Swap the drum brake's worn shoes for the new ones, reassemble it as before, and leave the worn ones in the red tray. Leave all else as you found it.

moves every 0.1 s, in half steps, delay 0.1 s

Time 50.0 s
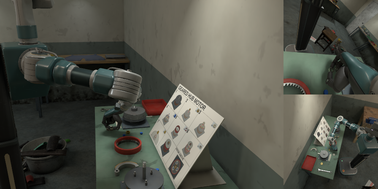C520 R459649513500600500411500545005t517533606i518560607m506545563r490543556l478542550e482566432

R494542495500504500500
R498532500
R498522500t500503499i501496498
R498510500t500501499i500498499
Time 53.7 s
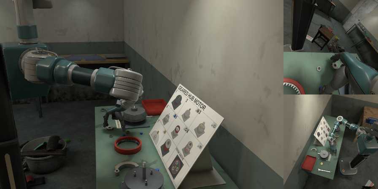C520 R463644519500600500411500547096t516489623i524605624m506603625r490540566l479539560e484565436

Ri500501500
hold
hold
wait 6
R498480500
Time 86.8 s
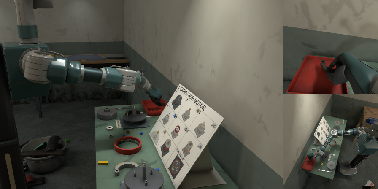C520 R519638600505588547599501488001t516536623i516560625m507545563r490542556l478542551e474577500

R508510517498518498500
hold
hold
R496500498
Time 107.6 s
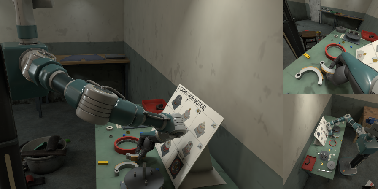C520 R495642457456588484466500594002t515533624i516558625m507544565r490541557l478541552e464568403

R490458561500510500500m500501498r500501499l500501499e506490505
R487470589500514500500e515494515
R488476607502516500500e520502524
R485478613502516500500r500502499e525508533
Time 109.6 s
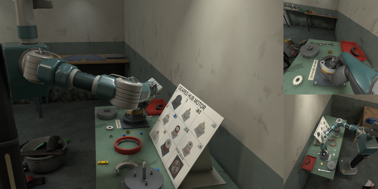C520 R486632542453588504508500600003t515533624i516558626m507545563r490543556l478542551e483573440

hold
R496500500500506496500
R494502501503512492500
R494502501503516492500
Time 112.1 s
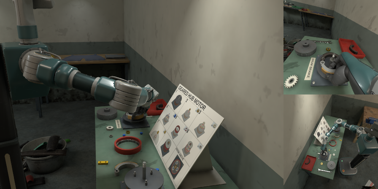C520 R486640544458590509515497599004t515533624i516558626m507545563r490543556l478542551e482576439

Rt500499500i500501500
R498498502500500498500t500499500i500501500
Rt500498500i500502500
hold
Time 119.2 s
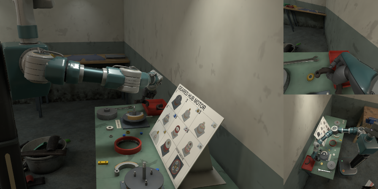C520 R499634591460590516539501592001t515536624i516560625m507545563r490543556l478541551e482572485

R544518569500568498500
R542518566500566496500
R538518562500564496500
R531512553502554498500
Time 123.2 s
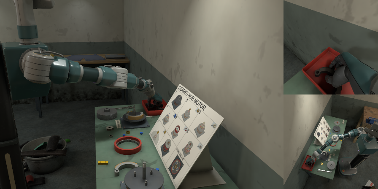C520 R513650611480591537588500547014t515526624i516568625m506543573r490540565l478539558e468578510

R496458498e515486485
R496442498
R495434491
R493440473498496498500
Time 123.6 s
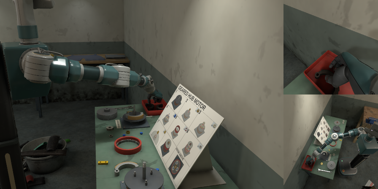C520 R513640611480591537588500547014t515526624i516568625m506543574r490540566l478539559e473572505

R489452449496492498500
R484470416494488497500e549458408
R479486389494484497500e549460388
R476496377492482495500
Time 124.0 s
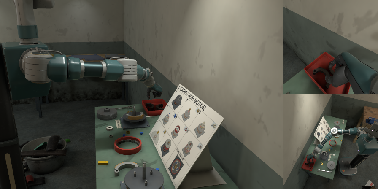C520 R511632597480592533585499553014t515526624i516568625m506543574r490540566l478539559e483563486

R476500375490480495500
R476500375490480495500
R474500377492480495500
R474500377492480495500e503476390
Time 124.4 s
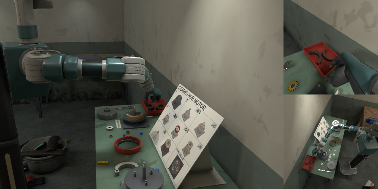C520 R507631570480595525577499564014t515526624i516568625m506543574r490540566l478539559e487558460

R476500375490480495500
R476498375490482495500
R476500377493482493500
R476500377493480493500e466482390
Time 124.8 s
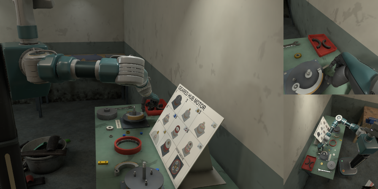C520 R502631542482597517568499574014t515526624i516568625m506543574r490540566l478539559e484554435

R476500375493480493500t500499500i499500500e458480393
R476498377493480493500
R476500377495482493500e435508385
R476500375495482493500e422520390
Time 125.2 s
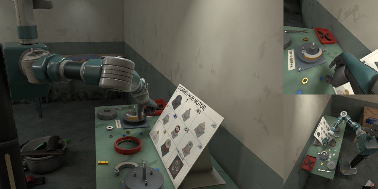C520 R497631515486598511556499583015t515526624i515568625m506543574r490540566l478539559e472553411

R476500375493482493500
R476498377493480491500
R476498377495480491500
R476498377495482491500
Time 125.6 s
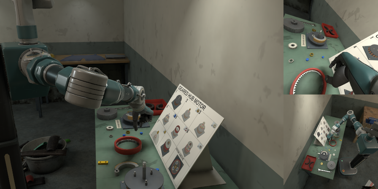C520 R493631487491599505544499590015t515525624i515568625m506543574r490540566l478539559e451557390

R478498377495482491500
R478500377495480491500e384532449
R477502381495482493500
R481514404497486494500
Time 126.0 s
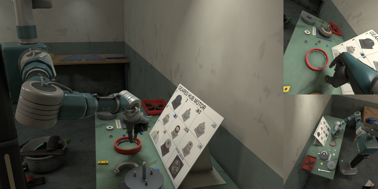C520 R488631460497600502532499595015t515525624i515568625m506543574r490540566l478539559e426564378

R487530428496488496500
R494540461498492498500
R497540486
R500524498
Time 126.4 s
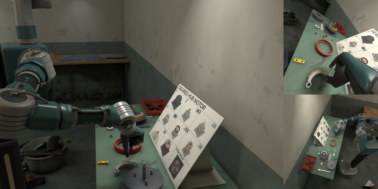C520 R486637447500600501525499597015t515525624i515568625m506543574r490540566l478539559e420565377

R500508502
hold
hold
hold
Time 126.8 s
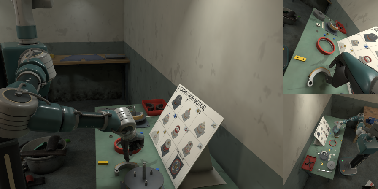C520 R486639447500600500525500597015t515525624i515568625m506543574r490540566l478539559e420565377

hold
R500498504
R501498506
hold
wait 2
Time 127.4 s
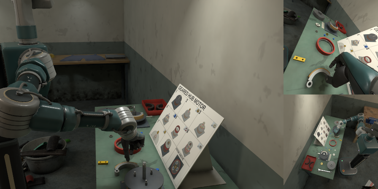C520 R486639448500600500525500597015t515525624i515568625m506543574r490540566l478539559e421565377

R503514508500502498500
R509530515
R507538511498502500500e533486507
R504536504e531480507
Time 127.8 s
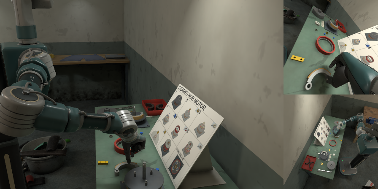C520 R488645449500600500526500596015t515525624i515568625m506543574r490540566l478539559e426563378

R498532502e523486506
R498524502e520492506
R498514500
hold
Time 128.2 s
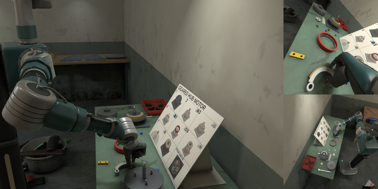C520 R488650449500600500527500596015t515525624i515568625m506543574r490540566l478539559e430561380

hold
Rt500503500i500497500
Rt500505500i500495500
Rt500505500i500495500
Rt500504500i500495500
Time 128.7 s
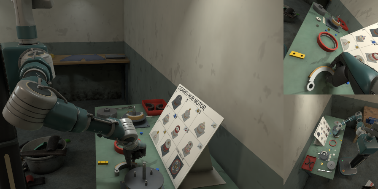C520 R488650449500600500527500596009t515530624i515564626m506543574r490540566l478539559e430561380

Rt500504500i501494500
Rt500504500i501494500
Rt500502500i500499500
Rt501510497i502490496m500500499r500500499l501500499
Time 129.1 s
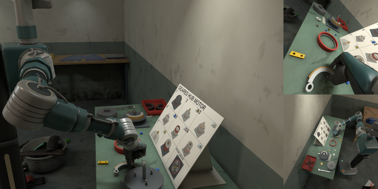C520 R488650449500600500527500596005t515532625i516560626m506543575r490540566l478539559e430561380

Rt502520492i503480491m500500497r500500497l501500497
Rt503528488i505473487
Rm500500497r500500497l501500497
Rm500500497r500500497
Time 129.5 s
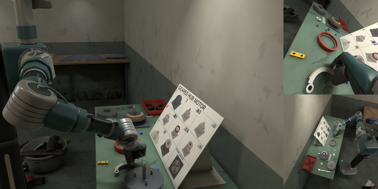C520 R488650449500600500527500596002t515534624i516558625m506544572r490540563l479539556e430561380

Rm500500497l501501498
Rm500500497r500500497l500500498
hold
R498496502m500500497r500501497l500500498
R498480504
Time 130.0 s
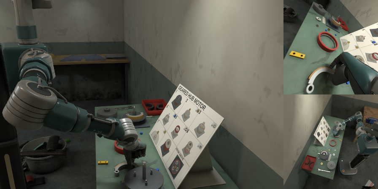C520 R488650449500600500527500596002t515534624i516559625m506544568r490540559l479539554e430561380

R498462502500502500500m500500497l500501498
R502450502500512500500t504526489m500500497r499501498
R510448503500526500500
R520464504500542500500
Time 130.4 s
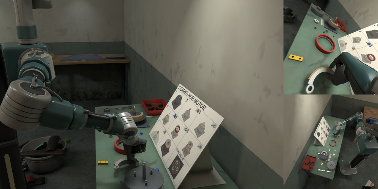C520 R489642449501600500533500595002t515534624i516559625m506544564r490541557l479540551e425560378

R530484505500556500500m500501499r500502499l500501500e498494500
R533496507500562500500e508498503
R531498509500562500500e508510503
R531498507500562500500e514518505
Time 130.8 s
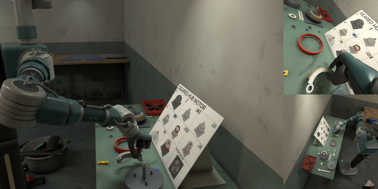C520 R495639450500600500568500574003t515534624i516559625m507545563r490543556l478541551e426560378

R533498507500566500500
R534502505500568500500e543498514
R534508505500566498500e558490524
R528516505500552498500e558486524
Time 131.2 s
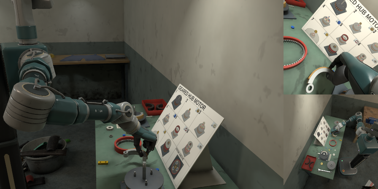C520 R503639451499600500594501534003t515534624i516559625m507545563r490543556l478541551e435561381

R516528504500530498500
R504530502500512500500
R498514500500504500500
R496502500
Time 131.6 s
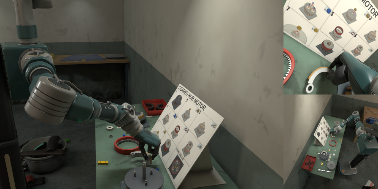C520 R506645451500600500599500515003t515534624i516559625m507545563r490543556l478541551e442559384

hold
hold
R498508502
R496518502
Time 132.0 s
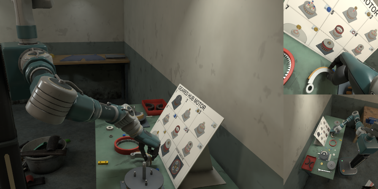C520 R506645451500600500599500514003t515534624i516559625m507545563r490543556l478541551e442559385

R496522502
R498520500t503520492i504480492
R498510500t501507498i501493498
Rt500499500i499500500
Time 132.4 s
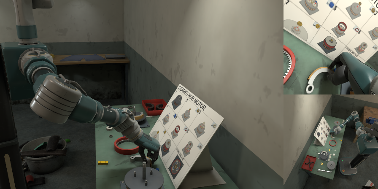C520 R506650451500600500599500514003t515534624i519559625m507545563r490543556l478541551e444559386

Ri497501500
Rt501499500i499502500
Rt501498500
Rt501494500i499505499m500500502r500499501l500499501
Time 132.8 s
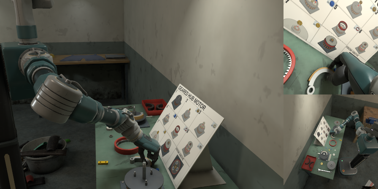C520 R506650451500600500599500514007t515532624i516561626m507545563r490543556l478541551e444559386

Rt500494500i499506499m500501504r500499502l500499504
Ri499505500m500500505r500498506l500499503
Rm500498507r500499504l501499506
Ri500501500r500499506
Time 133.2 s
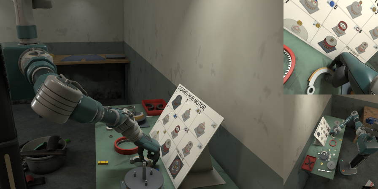C520 R506650451500600500599500514016t515526624i515567625m507545567r490541560l478540555e444559386

Rm500499504r500499505l501499504
Rr500499503
Rm500500502r500500502
hold
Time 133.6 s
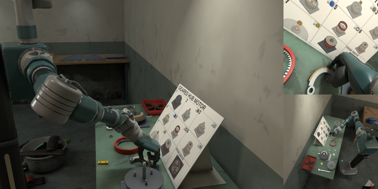C520 R506650451500600500599500514015t515525624i515568625m507543573r490540566l479539559e444559386

hold
hold
hold
R496500502
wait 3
R498482500
R498464500
R496452502502496500500
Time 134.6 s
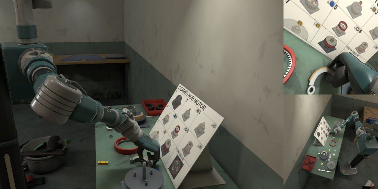C520 R506648451500600500599500514015t515525624i515568625m507543573r490540566l479539559e442559385

R494448503504490500500
R491460507510474503500
R491478511518458506500
R491492509519454508500
